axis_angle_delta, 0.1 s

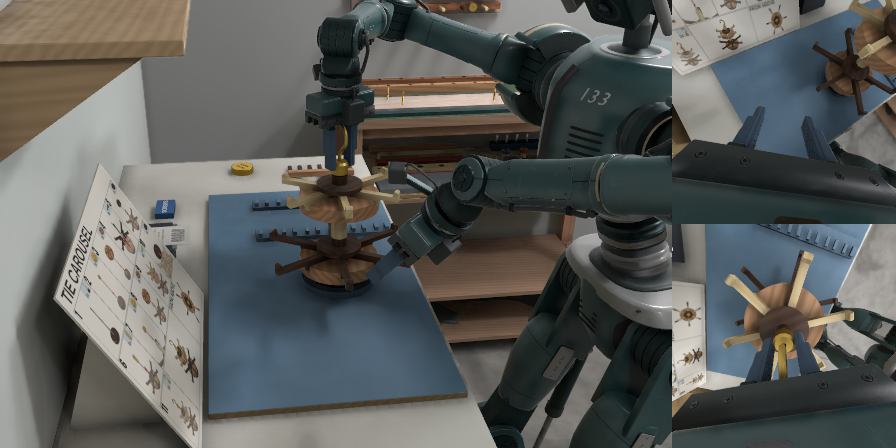R 447 -165 248, 0 0 -100, -92 -40 0, 29. L 446 113 196, 43 -47 -78, -74 -67 -1, 52. Base. Camera 759 1068 756, -22 -87 -44, -97 24 1

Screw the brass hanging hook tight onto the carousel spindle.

right position: -0.1 -0.1 -0.1; rotation: 0.00 0.00 -1.00 27.6; gripper: 0.0
left position: 0.0 0.0 0.0
base: 0.0 0.0 0.0
